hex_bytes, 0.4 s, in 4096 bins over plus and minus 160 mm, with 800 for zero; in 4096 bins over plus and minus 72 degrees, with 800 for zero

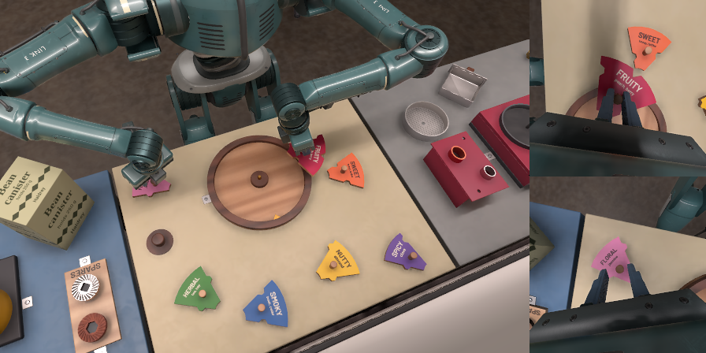R -270 808 424, -23 95 20, 68 1 73, 34. L 124 778 498, 29 95 8, 22 1 -97, 15. Base. Camera 871, 2 88 47, 100 -3 0

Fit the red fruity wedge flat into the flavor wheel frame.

800800800800800800AFE457B767056A880DC18FF3800800800
